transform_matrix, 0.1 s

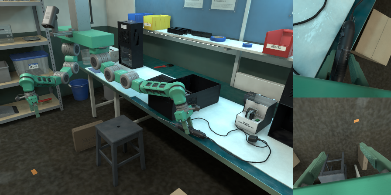R 469 78 693, 0 0 -100, 0 -100 0, 104. L -46 1026 772, -7 41 -91, 99 14 -1, 37. Base. Camera 799 1557 1454, -62 -65 -44, -72 69 1
right matrix: 1.000 0.000 0.000 0.469 0.000 -1.000 0.000 0.078 0.000 0.000 -1.000 0.693; gripper: 0.104
left matrix: -0.121 0.990 -0.065 -0.046 0.903 0.137 0.408 1.026 0.413 -0.010 -0.911 0.772; gripper: 0.037
base: 0.000 0.000 0.000

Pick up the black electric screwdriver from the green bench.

right matrix: 1.000 0.000 0.000 0.470 0.000 -1.000 0.000 0.078 0.000 0.000 -1.000 0.693
left matrix: -0.139 0.990 -0.026 -0.045 0.902 0.138 0.410 1.024 0.409 0.034 -0.912 0.774; gripper: 0.001
